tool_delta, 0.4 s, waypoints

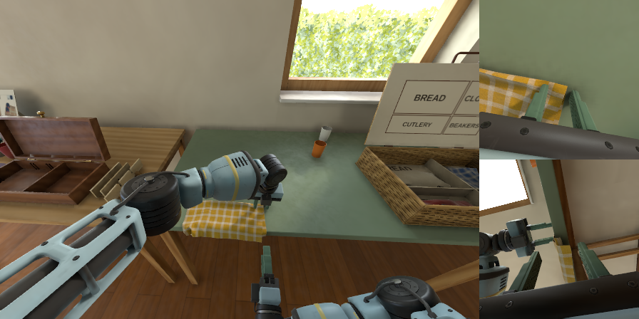R 81 548 201, 6 0 100, 1 100 0, 60. L 83 526 369, -5 99 11, 100 5 -4, 35. Base. Head 3 39. Camera 540, 0 63 78, 100 0 0

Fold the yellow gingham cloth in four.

R500500500 L500500504500500500492 B500500500
